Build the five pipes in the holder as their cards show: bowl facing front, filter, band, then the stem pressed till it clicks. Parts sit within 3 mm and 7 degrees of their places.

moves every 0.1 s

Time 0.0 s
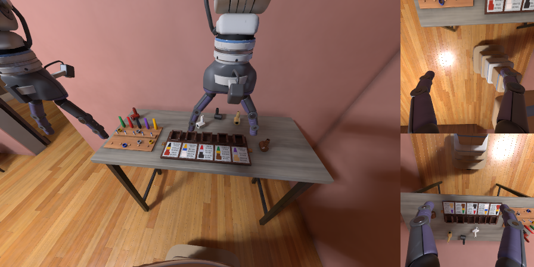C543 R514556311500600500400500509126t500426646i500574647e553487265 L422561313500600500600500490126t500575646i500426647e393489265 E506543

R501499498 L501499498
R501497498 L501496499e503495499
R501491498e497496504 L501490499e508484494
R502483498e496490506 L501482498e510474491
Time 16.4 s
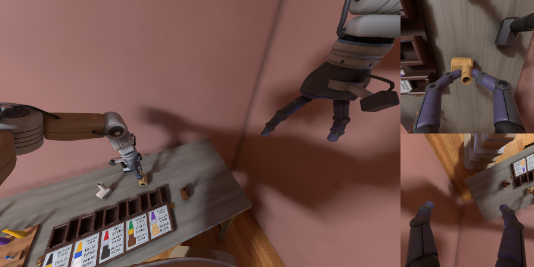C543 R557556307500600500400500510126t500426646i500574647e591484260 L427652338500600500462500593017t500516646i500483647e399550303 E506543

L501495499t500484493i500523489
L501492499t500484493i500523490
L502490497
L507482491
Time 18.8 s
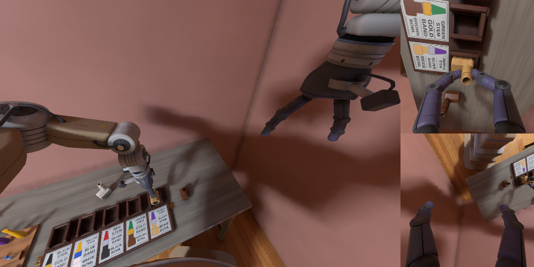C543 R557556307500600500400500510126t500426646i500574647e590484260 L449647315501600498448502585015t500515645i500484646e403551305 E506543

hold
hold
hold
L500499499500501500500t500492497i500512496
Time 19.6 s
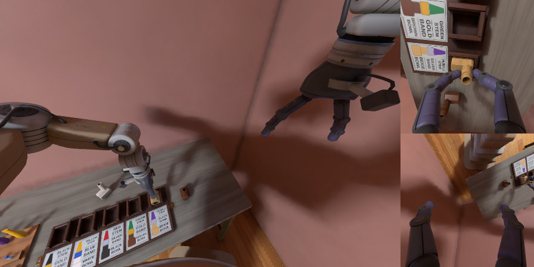C543 R557556307500600500400500510126t500426646i500574647e590484260 L449648315501600499449502586022t500519646i500480646e403551305 E506543

L500496498500501500500t500511500i500490500
L500490498t500507500i500494500
L501484499500502500500
L506478499500506500500
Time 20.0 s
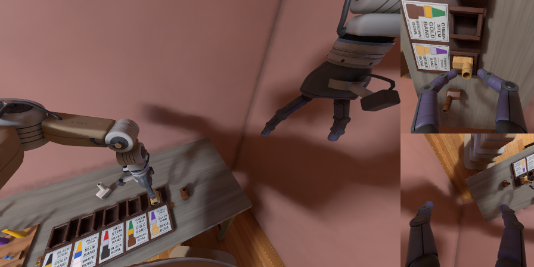C543 R557556307500600500400500510126t500426646i500574647e590484260 L449645315501600499451502587039t500528646i500473646e403549305 E506543

L512476499501510500500
L522483499501514501500
L531494499500516501500
L536500499500517500500
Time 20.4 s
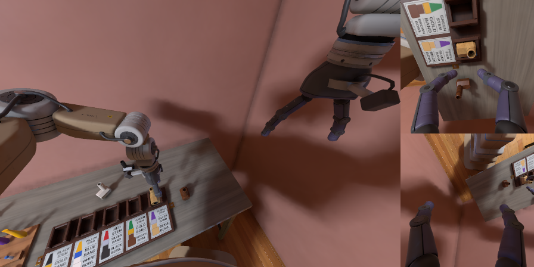C543 R557556307500600500400500510126t500426646i500574647e590484260 L459638315501600499472501596039t500528646i500473646e411545308 E506543

L537502500500517500500e537501508
L537503500501518500500e540498507
L537503499501517500500e540501505
L534503499501516500500
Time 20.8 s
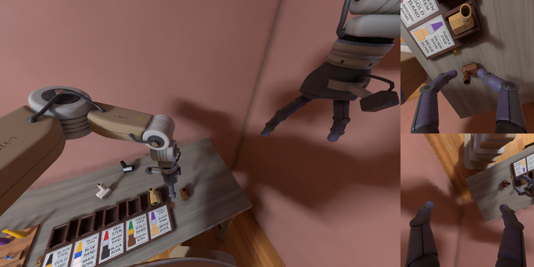C543 R557556307500600500400500510126t500426646i500574647e590484260 L476641316500600499498501600039t500528646i500473646e427545311 E506543

L529503499501514500500
L521501499500510500500
L512500499500506499500
L504499499
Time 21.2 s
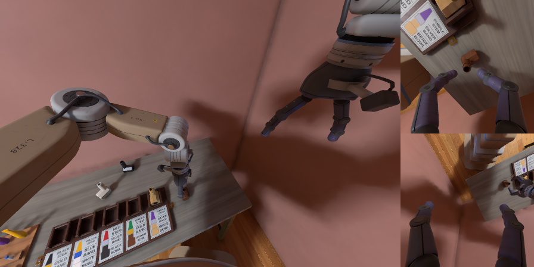C543 R557556307500600500400500510126t500426646i500574647e590484260 L483641316500600500511500599039t500528646i500473646e437546311 E506543

L500499499
hold
hold
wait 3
L498499499
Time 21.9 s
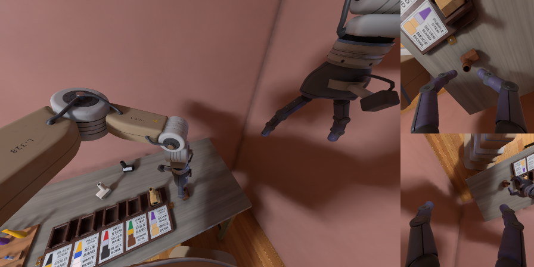C543 R557556307500600500400500510126t500426646i500574647e590484260 L484642316500600500511500599039t500528646i500473646e437546311 E506543

hold
hold
hold
L499506499t500496500i500505500
L499515498
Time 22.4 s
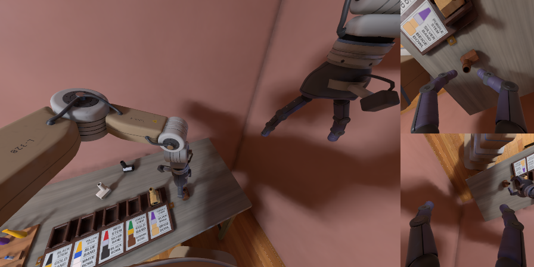C543 R557556307500600500400500510126t500426646i500574647e590484260 L483643316500600500511500599037t500527646i500474646e436547311 E506543

L499518498t500496500
L499517499t500496500i500505500
L500513499t500496500
L499508498t500496500i500504500
